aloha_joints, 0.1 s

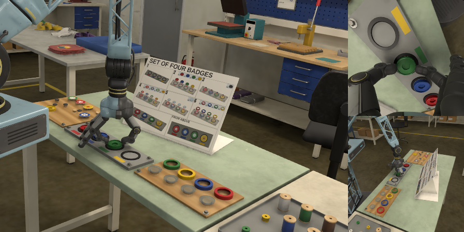R joints 17 44 18 123 -40 19 -92, 587 -12 19, 0 0 -100, -60 80 1, 41, tips 0 -33 158, 30 113 166, 0 32 160, -30 114 166. Torso joints 606. Camera -482 -787 615, 83 43 -34, 49 -87 9
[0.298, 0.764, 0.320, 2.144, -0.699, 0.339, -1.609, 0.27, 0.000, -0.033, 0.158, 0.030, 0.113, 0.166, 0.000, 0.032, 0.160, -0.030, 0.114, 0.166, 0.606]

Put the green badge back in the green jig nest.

[0.294, 0.770, 0.314, 2.143, -0.703, 0.334, -1.605, 0.17, 0.000, -0.031, 0.157, 0.030, 0.113, 0.166, 0.000, 0.029, 0.159, -0.030, 0.113, 0.166, 0.606]
